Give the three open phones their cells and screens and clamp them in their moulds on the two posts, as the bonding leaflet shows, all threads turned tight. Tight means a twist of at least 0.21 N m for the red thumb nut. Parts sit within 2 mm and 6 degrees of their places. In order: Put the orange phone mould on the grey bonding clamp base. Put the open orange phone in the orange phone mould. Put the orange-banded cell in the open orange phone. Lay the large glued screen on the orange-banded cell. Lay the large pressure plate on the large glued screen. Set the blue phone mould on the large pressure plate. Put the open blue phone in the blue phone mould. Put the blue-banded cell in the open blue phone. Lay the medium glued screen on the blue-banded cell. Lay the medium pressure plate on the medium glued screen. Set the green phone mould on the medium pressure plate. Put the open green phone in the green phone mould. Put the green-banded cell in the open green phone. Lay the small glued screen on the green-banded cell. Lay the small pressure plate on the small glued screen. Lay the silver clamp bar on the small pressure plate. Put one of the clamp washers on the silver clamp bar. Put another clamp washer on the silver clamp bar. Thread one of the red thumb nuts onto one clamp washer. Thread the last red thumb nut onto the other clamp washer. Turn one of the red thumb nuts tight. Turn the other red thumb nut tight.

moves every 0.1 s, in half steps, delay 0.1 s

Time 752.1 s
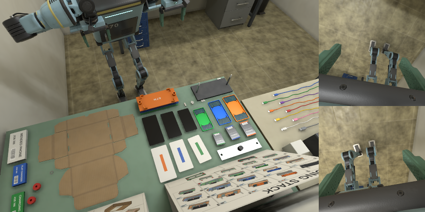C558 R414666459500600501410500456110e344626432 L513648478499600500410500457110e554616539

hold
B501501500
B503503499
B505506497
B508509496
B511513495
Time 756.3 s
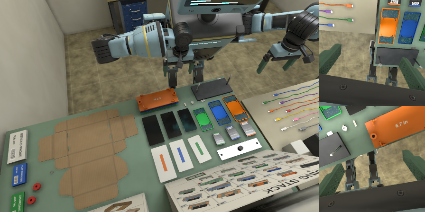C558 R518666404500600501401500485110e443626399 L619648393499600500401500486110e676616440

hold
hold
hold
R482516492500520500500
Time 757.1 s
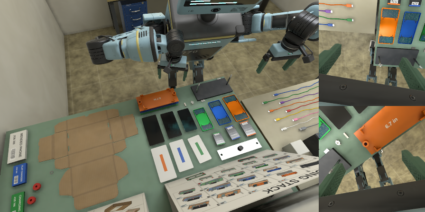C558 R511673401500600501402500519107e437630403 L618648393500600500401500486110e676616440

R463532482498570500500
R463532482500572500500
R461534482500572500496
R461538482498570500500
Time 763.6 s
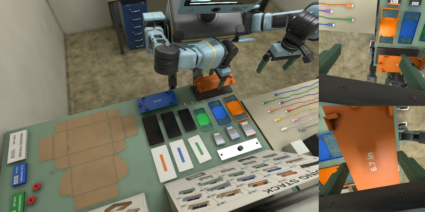C558 R573696416500600501469499595091e505626385 L619648393500600500401500486110e676615440

hold
hold
hold
R500522500
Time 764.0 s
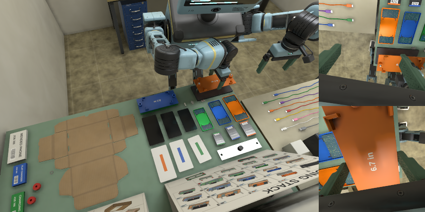C558 R573696416500600501469499595091e505626385 L619648393500600500401500486110e676615440

R500546502
R500560502
R500560502
R500546502
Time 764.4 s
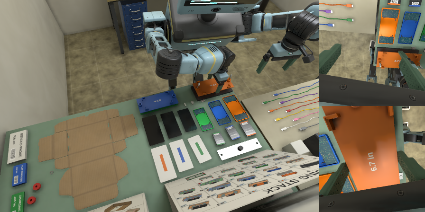C558 R573706416500600500470499595091e506630384 L619648393500600500401500486110e676615440

R500528500e506510499
R500512500e504502501
Re500500500
R500500500
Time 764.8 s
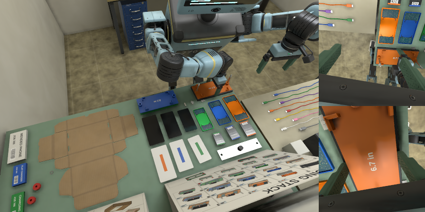C558 R573712417500600501469499595091e508634384 L619648393500600500401500486110e676616440

hold
R500500500500500500510
R500500500500500500509
hold
hold
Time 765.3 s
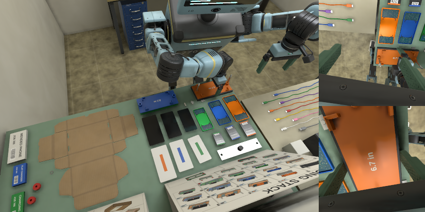C558 R573712417500600501469499595100e508634384 L619648393500600500401500486110e676616440

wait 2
R500474500 L493520496500478500500
R500442500500498500497 L486540493500454500496
R495418495500486500500 L482548492500440500500
R485408487500472500500 L482546492500432500495
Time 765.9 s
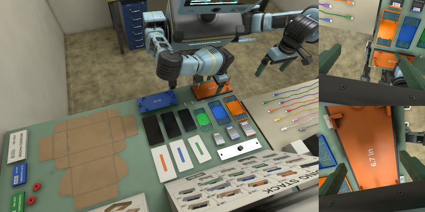C558 R573706417500600501469499595097e507631384 L617652392500600500405500469109e676616439

R465418471500452500500 L484542492500430500500
R447438457500438502497e425486497 L486540491500430500500
R439458449500432502500 L486538493500432500500
R439470449500430502500 L486534495498430500497e497510488
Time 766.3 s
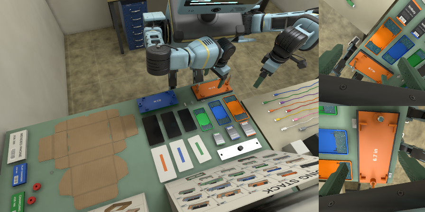C558 R566688411500600500439500579094e495625384 L614662391500600501433500426104e674617437

R439480451500428500500 L488534494498430500500e500522484
R439486451500428500497 L488534494500430500500e496518482
R437490449500428502500 L488532493500430500500e493506487
R434494446500428502500 L488530493500430500497e492498492
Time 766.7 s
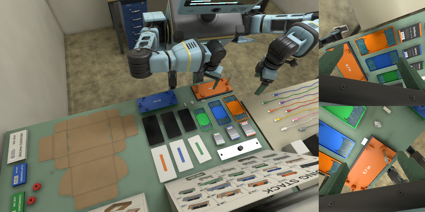C558 R552683400501600501407500537091e477629384 L611670389500600500480500402101e674620433

R429500443500430500500 L488532494500430500500e492496492
R427504441500434500497 L488532494500430500500e490494492
R436506447500448502500 L488532494498430500500
R452506460499466502500 L488532494498430500497
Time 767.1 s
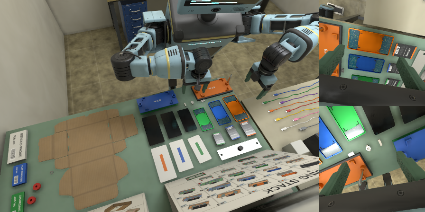C558 R537683387501600501401501485088e460636387 L608677388500600501533501406098e672619431

R475504479498484500500 L488530494500430500500
L488532494500430500500e485492489
R500500500 L488534494500432500500
L488534494498432500497
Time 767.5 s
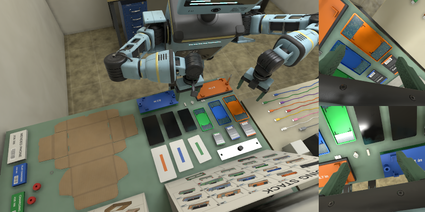C558 R530684382500600501405500470088e455639389 L606684387500600500577500436095e669619429

L488538494498430500500
L490540494500430500500e484500485
L490544494500430500500e490512482
L491548496498432500496e495526481
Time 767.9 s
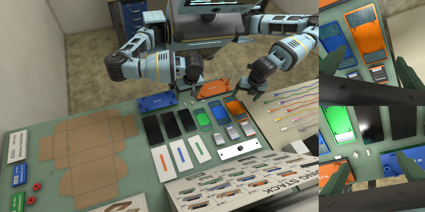C558 R530684382500600501405500470088e455639388 L603692386500600500599500483092e666619426

L496550499500442500500
L498544500500456500500
L498526500500474500500
R500500500
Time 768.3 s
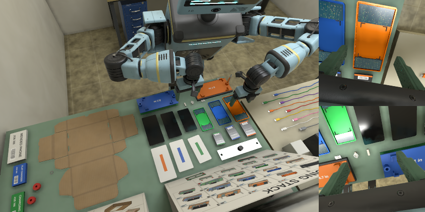C558 R530684382500600501405500470088e455639388 L602702385500600500596500526088e665623422

hold
L502500500
L500504500
L499526502
L497548505500502502500
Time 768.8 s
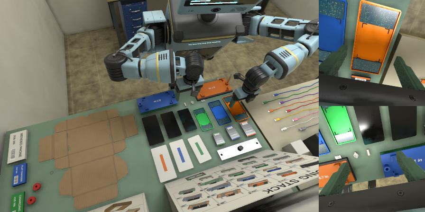C558 R530684382500600501405500470088e455639388 L602704385500600500595500530088e665624422

L499550504
L500540502
L498522500
L500508500
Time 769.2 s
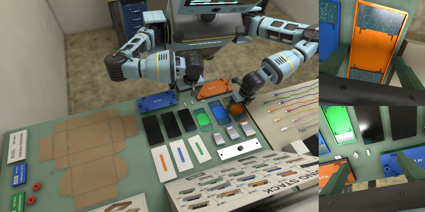C558 R530684382500600501405500470088e455639388 L602714386499600501596501529088e664629419

hold
hold
L500500500498500500485
hold
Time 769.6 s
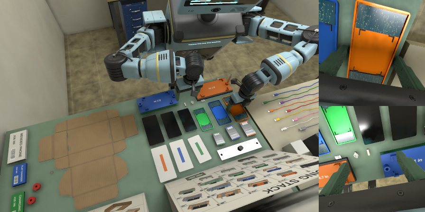C558 R530684382500600501405500470088e455639388 L602715386499600501596501529088e664630419

hold
hold
L500496500
L500476500502500500494
L498452500500502500500
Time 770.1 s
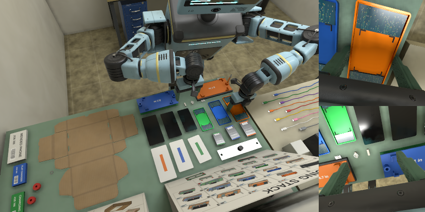C558 R530684382500600501405500470088e455639388 L602714386499600500596501529078e665630419

L499432502500514500500e502464518
L495418505500530500500
L487412513500548500500
L477416524500562500500
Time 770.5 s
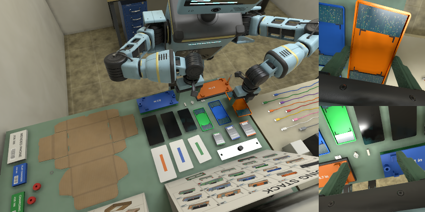C558 R530684382500600501405500470088e455639388 L601701386499600500598501518078e665623423

L469432534500566498500
L463448542500568498500
L458462547502568500500e483480498
L453474552502568500500
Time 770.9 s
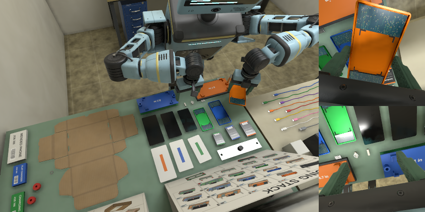C558 R530684382500600501405500470088e455639388 L595685393500600499595500469078e664618425

L449480555500568500500
L447486556500568502500
L444494560502566501500
L443506563502564500500e455494474
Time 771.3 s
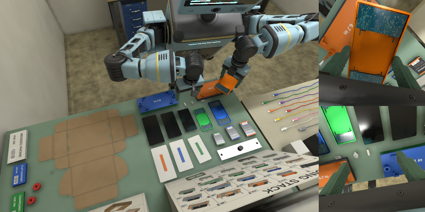C558 R530684382500600501405500470088e455639388 L584681405500600500567500426078e659615422

L453536552500554500500e456506469
L467564534500538500500e465524465
L483582516500520502500e476536467
L495586505e485540473
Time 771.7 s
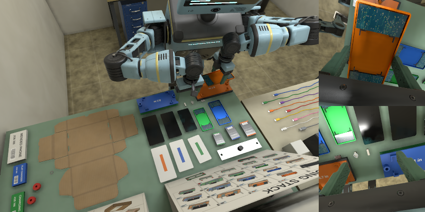C558 R530684382500600501405500470088e455639388 L574688417500600500532500405078e649617415

L500572502e489534480
L500554500
L500530500
hold
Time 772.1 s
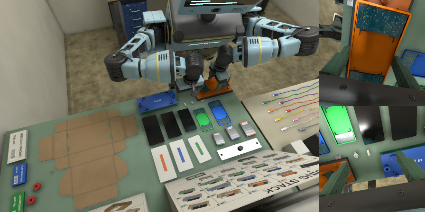C558 R530684382500600501405500470088e455639388 L573704417499600501530501405078e647625410

hold
hold
L500506500
L502514500
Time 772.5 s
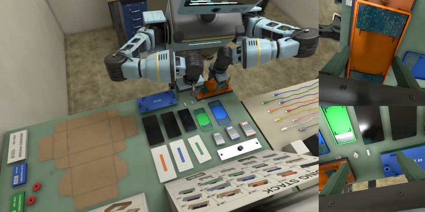C558 R530684382500600501405500470088e455639388 L574705417499600500530501405078e646625410

L502516500
L500516500
L498516500
L500516500
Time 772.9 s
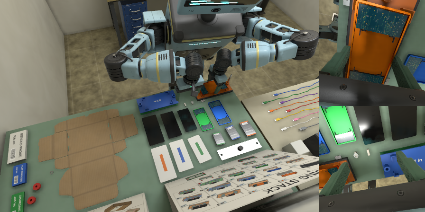C558 R530684382500600501405500470088e455639388 L574709417500600500530501405078e646627409

hold
L500502500
L500500500
hold
L500500500500500500510
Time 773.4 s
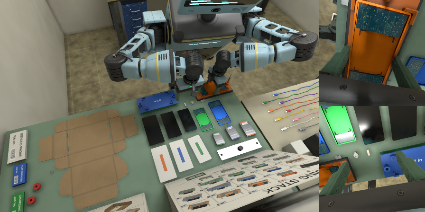C558 R530684382500600501405500470088e455639388 L574711417499600500530501405078e646629408

L500500500500500500508
hold
hold
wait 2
L500474500
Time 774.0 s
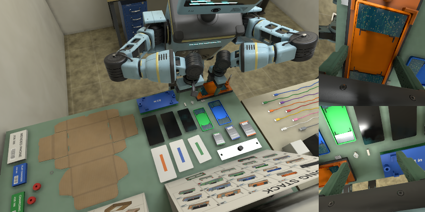C558 R530684382500600501405500470088e455639388 L574711417499600500530501405086e646629408

L504448493
L525448457
L547460419e552492531
L560474398e552504529
